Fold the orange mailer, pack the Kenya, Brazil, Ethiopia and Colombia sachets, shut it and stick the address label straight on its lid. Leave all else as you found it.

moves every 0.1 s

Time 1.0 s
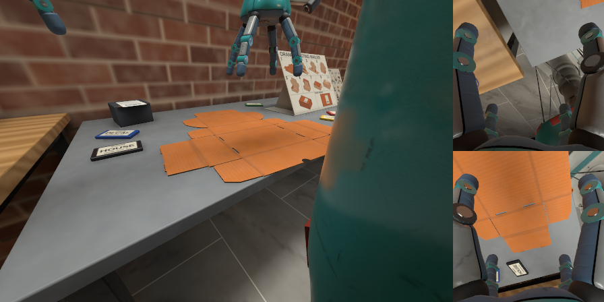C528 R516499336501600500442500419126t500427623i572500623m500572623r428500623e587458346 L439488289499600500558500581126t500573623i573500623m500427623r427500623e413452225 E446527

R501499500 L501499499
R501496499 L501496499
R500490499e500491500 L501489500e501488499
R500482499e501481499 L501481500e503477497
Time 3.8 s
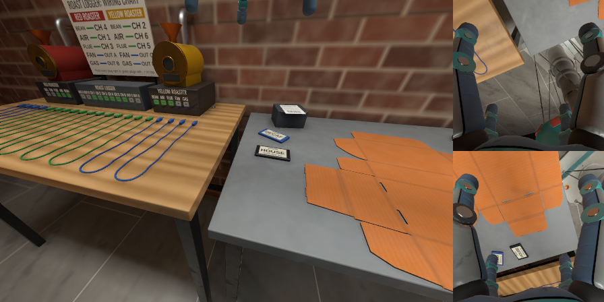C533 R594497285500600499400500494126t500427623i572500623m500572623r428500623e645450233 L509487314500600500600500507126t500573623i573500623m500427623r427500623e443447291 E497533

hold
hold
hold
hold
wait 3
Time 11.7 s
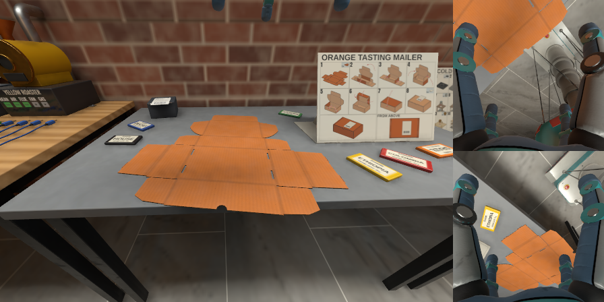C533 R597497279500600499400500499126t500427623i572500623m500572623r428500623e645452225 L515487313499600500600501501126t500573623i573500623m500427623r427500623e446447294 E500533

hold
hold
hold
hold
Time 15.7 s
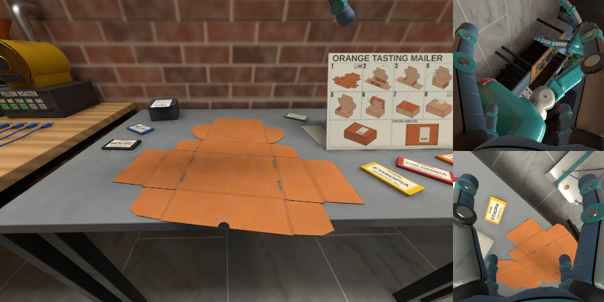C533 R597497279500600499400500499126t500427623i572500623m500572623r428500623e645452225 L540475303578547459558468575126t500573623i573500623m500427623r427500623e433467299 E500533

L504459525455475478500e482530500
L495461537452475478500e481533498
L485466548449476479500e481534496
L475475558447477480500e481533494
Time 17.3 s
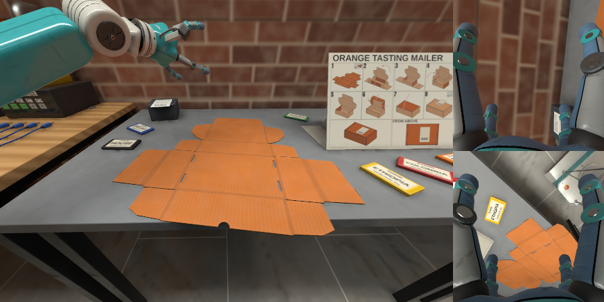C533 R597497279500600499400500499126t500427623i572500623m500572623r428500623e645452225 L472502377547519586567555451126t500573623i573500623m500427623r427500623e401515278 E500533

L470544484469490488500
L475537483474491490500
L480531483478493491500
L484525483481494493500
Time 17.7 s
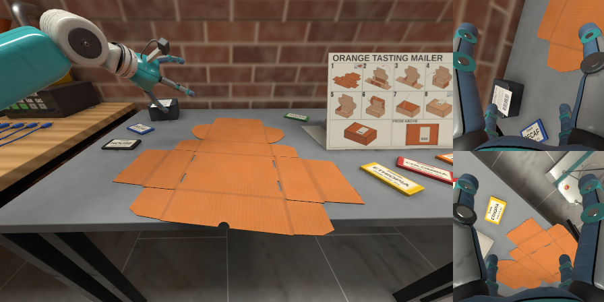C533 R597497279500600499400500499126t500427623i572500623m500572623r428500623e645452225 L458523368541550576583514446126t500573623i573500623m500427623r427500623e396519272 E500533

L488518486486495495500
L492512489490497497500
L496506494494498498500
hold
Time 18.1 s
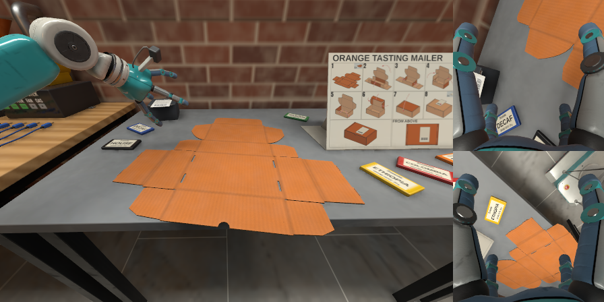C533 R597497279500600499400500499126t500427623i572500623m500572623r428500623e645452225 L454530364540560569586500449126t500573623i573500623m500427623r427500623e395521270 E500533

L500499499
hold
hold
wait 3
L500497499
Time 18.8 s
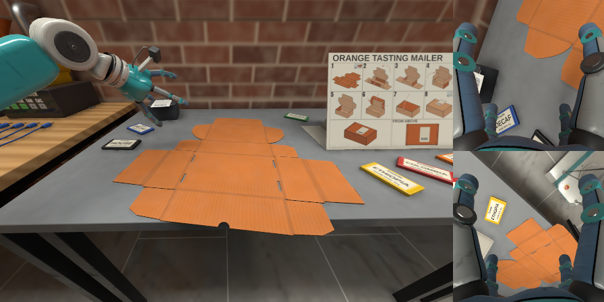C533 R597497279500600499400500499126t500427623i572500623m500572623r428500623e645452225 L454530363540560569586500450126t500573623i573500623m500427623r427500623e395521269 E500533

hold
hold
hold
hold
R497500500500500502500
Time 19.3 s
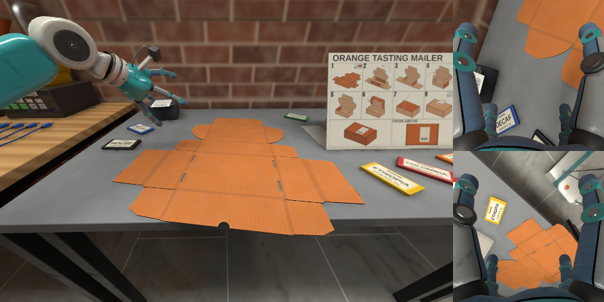C533 R597497279500600499400500499126t500427623i572500623m500572623r428500623e645452225 L454530363540560569586500450126t500573623i573500623m500427623r427500623e395521269 E500533

R492501501500500506500
R486502503500500511500
R480502505500500515500
R475501507501500519500e503513503
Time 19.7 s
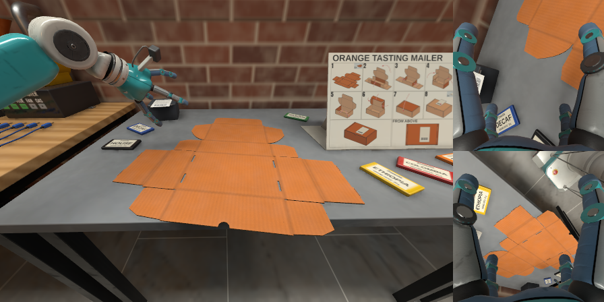C533 R590499281481598499402481499126t500427623i572500623m500572623r428500623e646455226 L454530363540560569586500450126t500573623i573500623m500427623r427500623e395521269 E500533

R469498509501501524500e504518503
R465495511500502528500e503520506
R462490514501503532500e502523507
R461483518501505534500e503528507
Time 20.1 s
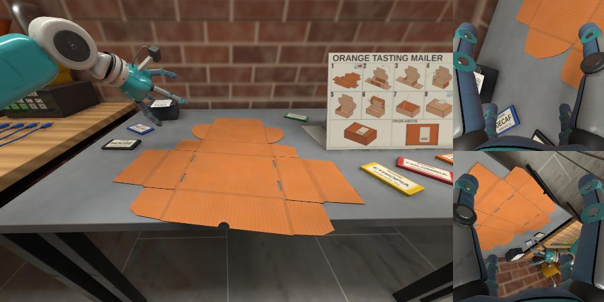C533 R573495287441580501420441503126t500427623i572500623m500572623r428500623e647463228 L454530363540560569586500450126t500573623i573500623m500427623r427500623e395521269 E500533

R462477522500508537500e501531510
R467471528499511539500e500530510
R472466534498514541500e498532510 Le498497501
R481464540497516542500e496534512
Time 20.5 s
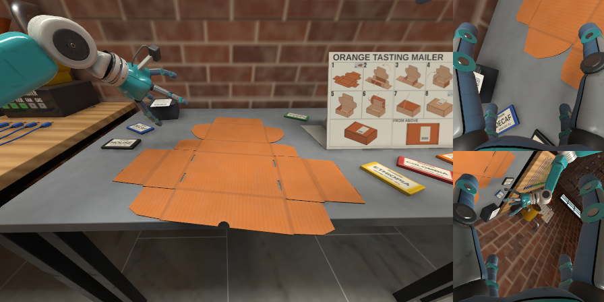C533 R558481301407533514469406515126t500427623i572500623m500572623r428500623e647477233 L454530363540560569586500450126t500573623i573500623m500427623r427500623e394521270 E500533

R491466546494519541500e494534513
R501473552490521540500e491537515 L500500499
R509481558486523538500e488537517
R514495560482525535500e486536516
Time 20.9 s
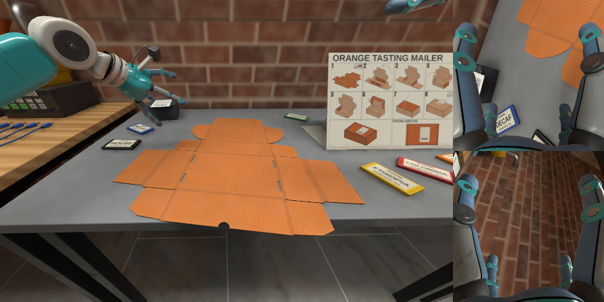C533 R559470326412483544533411532126t500427623i572500623m500572623r428500623e643491240 L454530363540560569586500450126t500573623i573500623m500427623r427500623e394520270 E500533

R516512560477525532500e483535517
R515529559473524529500e481534517
R511543554470522524500
R505551544469519518500
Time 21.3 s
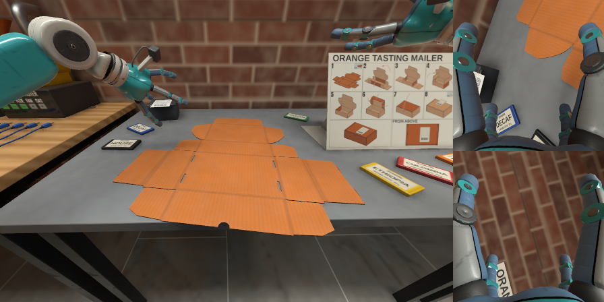C533 R565484352441480579575450543126t500427623i572500623m500572623r428500623e635506248 L454530363540560569586500450126t500573623i573500623m500427623r427500623e394520270 E500533

R499551533469516514500
R492552523469513511500e478522514
R488550514471510507500e477522513
R487544505473507503500e481517510
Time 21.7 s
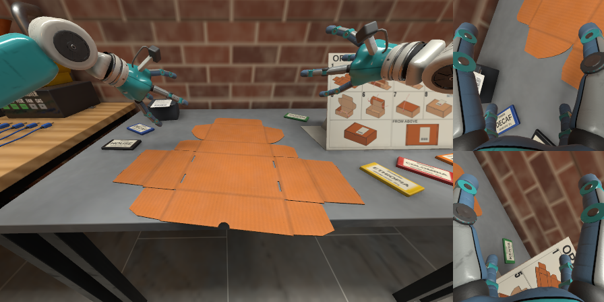C533 R563506361457508590587479544126t500427623i572500623m500572623r428500623e625516254 L454530363540560569586500450126t500573623i573500623m500427623r427500623e394520270 E500533

R490535499476505500500e485512509
R493528494479503498500e487509507
R494524491481501497500e489507505
R492520488483500497500e490506505
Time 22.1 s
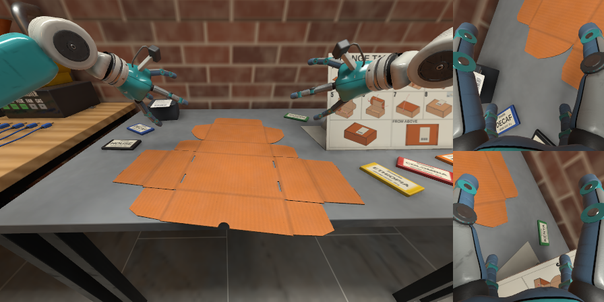C533 R559522359461541583589492545126t500427623i572500623m500572623r428500623e619520257 L454530363540560569586500450126t500573623i573500623m500427623r427500623e394520270 E500533

R492517487485499497500e491506505
R492514487486498497500e492505504
R493511488488497498500e493504504
R494508489491497498500e495503503
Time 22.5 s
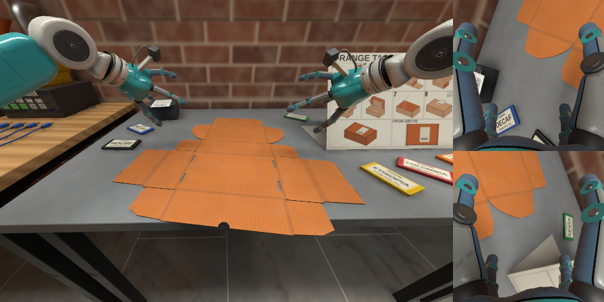C533 R555529353461558572587498549126t500427623i572500623m500572623r428500623e616522259 L454530363540560569586500450126t500573623i573500623m500427623r427500623e394520270 E500533

R495506491493498499500e496502502
R496503494495498499500e497501501
R498501496
hold
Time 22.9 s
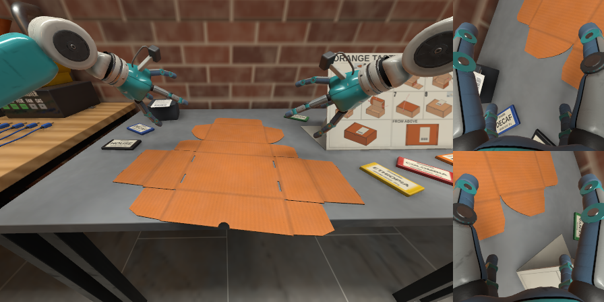C533 R554531351460562567586500551126t500427623i572500623m500572623r428500623e614523260 L454530363540560569586500450126t500573623i573500623m500427623r427500623e394520270 E500533

hold
hold
hold
hold
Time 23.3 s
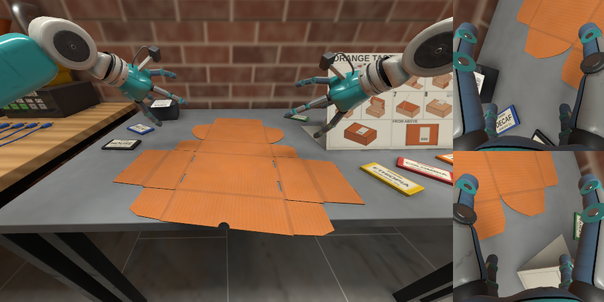C533 R554531351460562567586500551126t500427623i572500623m500572623r428500623e614523259 L454530363540560569586500450126t500573623i573500623m500427623r427500623e394520270 E500533

R501497499
hold
hold
R500501500 L500502500
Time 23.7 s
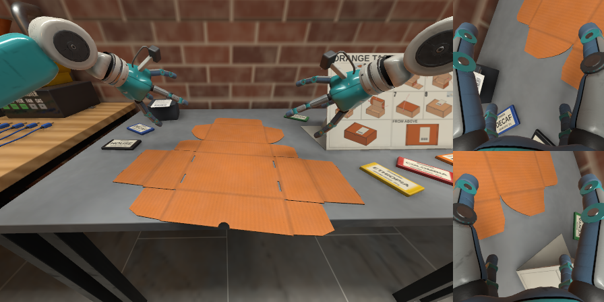C533 R554530351460562567586500551126t500427623i572500623m500572623r428500623e615523259 L454530363540560569586500450126t500573623i573500623m500427623r427500623e394520270 E500533

R501519503 L500519503
R502537506 L501537505
R502539506 L501540504
R501532503500499500500 L500532503
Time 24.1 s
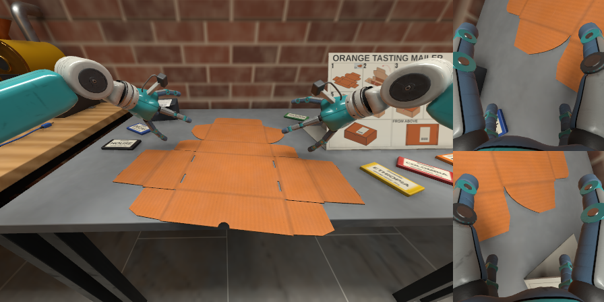C533 R555545353460562567586500551126t500427623i572500623m500572623r428500623e612527257 L454545365541560569586500450126t500573623i573500623m500427623r427500623e397525267 E500533

R500523501 L499523501
R500517499 L500517500
R500508499 L500508500
R500507499 L500502500
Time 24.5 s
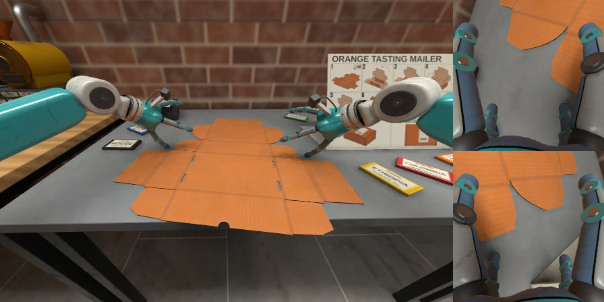C533 R555550354460563567586500552126t500427623i572500623m500572623r433500625e611529256 L454551366541560569586500449126t500573623i573500623m500427623r428500624e399527266 E500533

Rr493500498
Rr492500497
Rr490500496 L500500500r498500499
R499501498r489500496 L500499498r497500499
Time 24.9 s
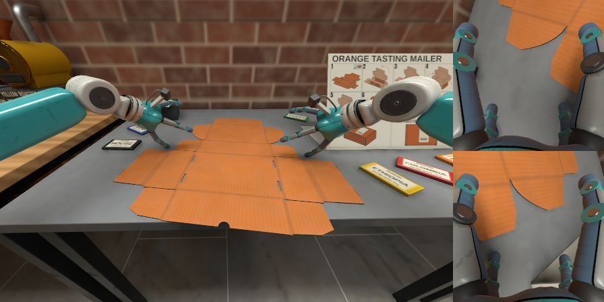C533 R555550354460563566586500552126t500427623i572500623m500572623r433500625e611529256 L454551366540560569586500449126t500573623i573500623m500427623r429500624e399527266 E500533

R499498493r488500495 L499498493500500500500
R496497485501497501500r487500495 L498497480500503500500
R494498478500493500500r488500495 L496498468499507501500r496500498
R492499475499490500500 L496499461499509501500e474499479
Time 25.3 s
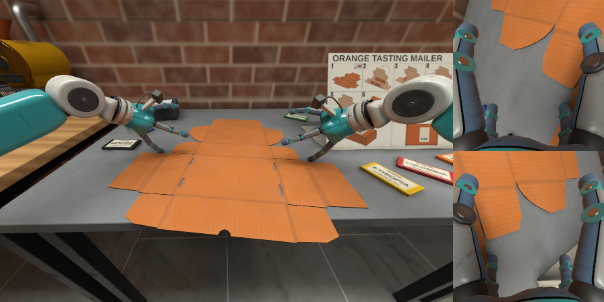C533 R553549347455563564582500558126t500427623i572500623m500572623r426500623e613529253 L453550355544561565583500444126t500573623i573500623m500427623r428500623e394528261 E500533

R491500475499488500500r492500496 L497499460499510501500r496500498
R491501475499488500500 L497499459498511501500
R491501476499488500500 L497499459498511501500
R492501477499489500500 L497500462499510501500
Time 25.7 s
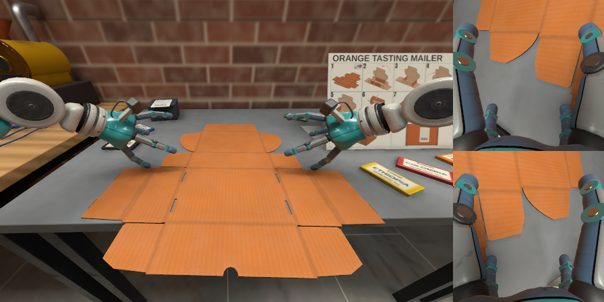C533 R549549337445564554570500571126t500427623i572500623m500572623r425500622e618527249 L452551337553564556573500431126t500573623i573500623m500427623r426500622e383527251 E500533

R493501480499491500500r494500497 L498499469499508501500r499500500
R496501487499494500500r495500497 L499499482499505500500
hold
Lr500500501
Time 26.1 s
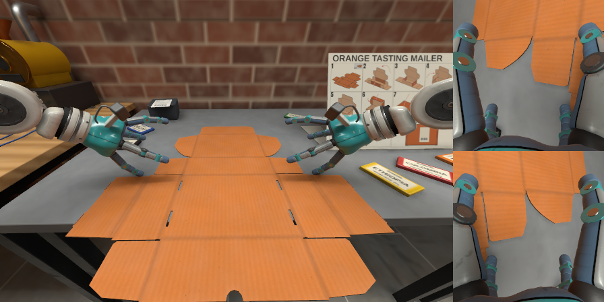C533 R548549333442564550565500576126t500427623i572500623m500572623r426500622e620526248 L452551331556564552568500427126t500573623i573500623m500427623r426500623e378526246 E500533

Rr495500498
R500497498500500500500t500504500i496500500m500496500r503500500 L500497500t500496500i496500500m500504500r505500500
R505482492501499500500t500512500i488500500m500488500r513500501e511491497 L500483502498499499500t500488500i488500500m500512500r513500500
R511468484504496500500t500512500r514500501 L500468504496498496500t500488500i488500500m500512500
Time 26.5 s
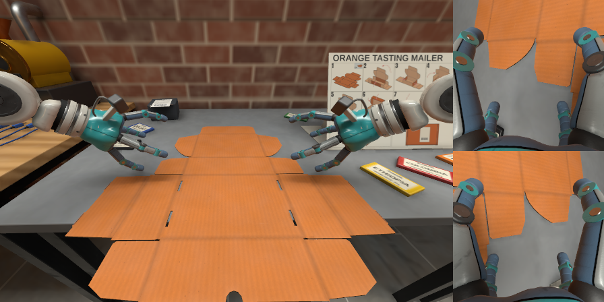C533 R549544330441564550564499577116t500435624i564500624m500564624r434500623e622524247 L452546331556564552569497428116t500565624i565500624m500435624r436500624e378524247 E500533

R517476470507491500500t500510499i490500499m500490499r513500500 L497470502489495490500t500490500i489500500m500511500r509500499
R521494459510487500500t500506500i490500500m500490500r512500500 L492481500482492485500t500494500i489500500m500511500r509500499
R522502454512485500500t500505500i489500500m500489500r512500500 L489490499478491481500t500495500i489500500m500511500r510500500
R522504453512484499500t500505500i488500500m500488500r512500500 L487495498475490479500t500495500i489500500m500511500r511500500
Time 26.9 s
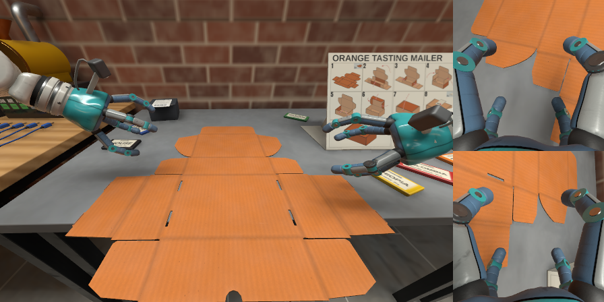C533 R558541313432557547548486587094t500444623i552500623m500552623r449500623e635516231 L448539331566563541572461443094t500556624i551500624m500449624r447500623e377522249 E500533

R521505454512484499500t500506500i489500500m500489500r512500500 L487500498473489479500t500494500i489500500m500511500r511500500
R520506454513483500500t500507500i488500500m500488500r512500500e509488450 L489502499473489479500t500493500i489500500m500511500r511500500
R515509453516481501500t500508500i488500500m500488500r512500500e492511444 L490504500472490480500t500492500i489500500m500512500r512500500
R508512453518480503500t500509500i488500500m500488500r512500500e480523445 L491506501471492481500t500492500i488500500m500512500r512500500
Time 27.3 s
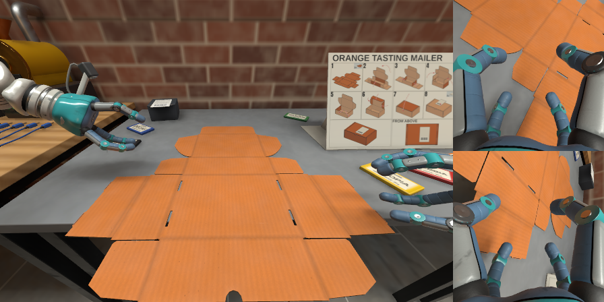C533 R565545292420547538524467591072t500453623i538500623m500538623r462500623e638512209 L444540331579554528560423479072t500547624i539500624m500462624r460500624e378524248 E500533

R503515453520479504500t500509500i488500500m500488500r512500500e475524453 L494509503470494482500t500492500i488500500m500512500r512500500
R498516455522478505500t500512500i487500500m500487500r512500500 L496512504469496483500t500489500i494500500m500506500r511500500
R495518458522478506500t500512500i494500500m500494500r505500500 L498514506468498484500t500488500i494500500m500506500r506500500
R492521463521479506500t500512500i494500500m500494500r505500500 L500515508468499484500t500487500i496500500r505500500
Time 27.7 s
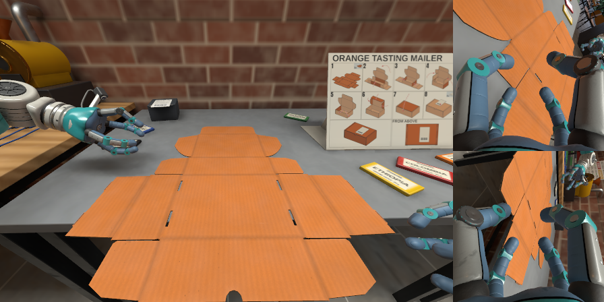C533 R564552273407529523501440580046t500467623i527500624m500527624r473500623e628522191 L442546333591540510537410524050t500534624i530500624m500471624r471500624e383525254 E500533

R488532478517485506500t500507500i498500500m500498500r502500500 L501517508468499484500t500496499i491500498m500509498r508500498
R486538494512491505500t500507497i486500495m500486495r514500495 L501516507470500486500t500488495i480500492m500520492r520500492
R491525500t500503500i499500500m500499500r502500500 L501509504482501492500t500497500i500500499m500500499r499500500
R497508500t500506498i492500497m500492497r507500497 L501502501494500498500i506500502m500494502r494500502
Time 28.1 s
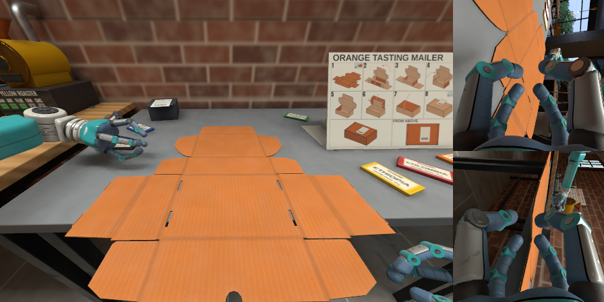C533 R560564269403520515496429570032t500475622i520500622m500520622r480500622e619531191 L443551335597525498522419554031t500525622i520500620m500481620r480500621e392524264 E500533

Rt500512496i485500493m500485493r514500493
Rt500500501i501500500m500501500r499500500
Rt500497502i509500503m500509503r492500503
Rr488500505 L500499500500500500500
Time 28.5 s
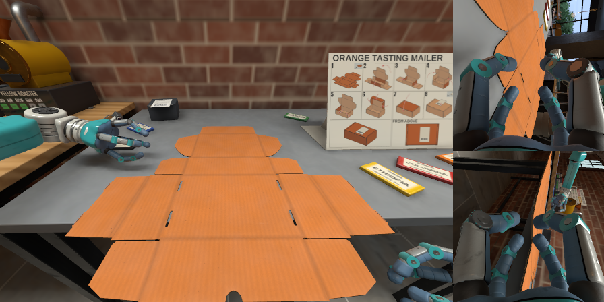C533 R560564269403521515496429570029t500477622i519500622m500519622r481500621e619531192 L443551335597526499522419555040t500527623i527500623m500473623r474500623e392524264 E500533

R500499500t500498501
L500499500
R500499501
hold
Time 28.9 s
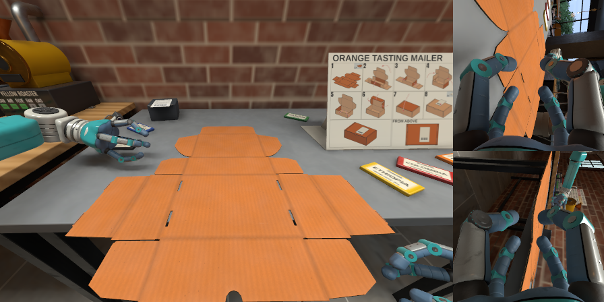C533 R560564270403521515496429570034t500476623i523500623m500523623r476500623e619531192 L443551335597526498522419555040t500527623i527500623m500473623r474500623e392524264 E500533

hold
hold
R488499499
R476499499
R472499499501500500500
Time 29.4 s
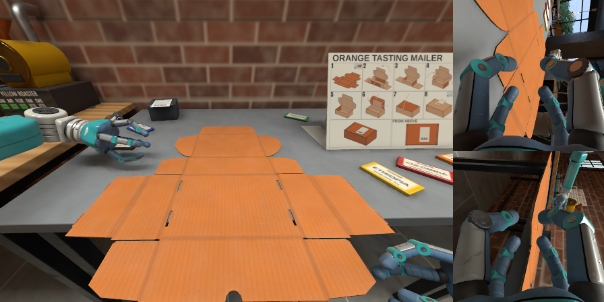C533 R555565270403521515496429570034t500476623i524500623m500524623r476500623e617533192 L443551335597526498522419555040t500527623i527500623m500473623r474500623e392524264 E500533

R472498500
R471498499
R472499499
R472499499
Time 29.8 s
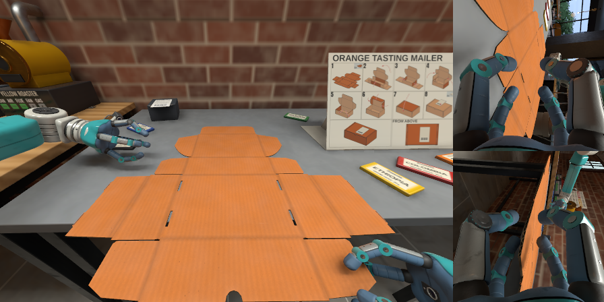C533 R544564269403520516496428570034t500476623i524500623m500524623r476500623e613536193 L443551335597526498522419555040t500527623i527500623m500473623r474500623e392524264 E500533

R474499500500501500500
R484498500
R495498499
hold
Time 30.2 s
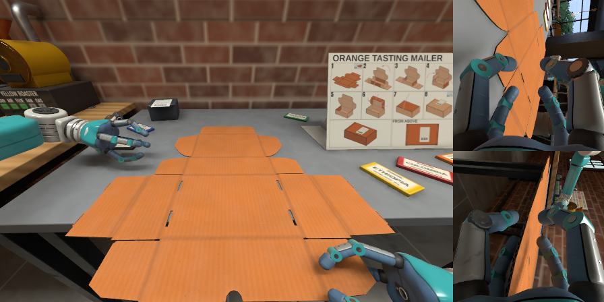C533 R535564269403520516497428570034t500476623i524500623m500524623r476500623e610538193 L443551335597526498522419555040t500527623i527500623m500473623r474500623e392524264 E500533

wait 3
R500500499
hold
R500499499
hold
hold
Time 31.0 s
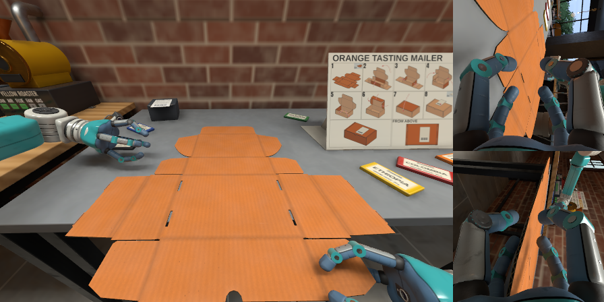C533 R535565269403520516497428570034t500476623i524500623m500524623r476500623e610538193 L443551335597526498522419555040t500527623i527500623m500473623r474500623e392524264 E500533

Rt500504500i497500500m500497500r504500500 L500500500
Rt500505500i496500500m500496500 L500501500
Rt500505500i496500500m500496500r505500500 L501501500
Rt500505500i496500500m500496500r505500500
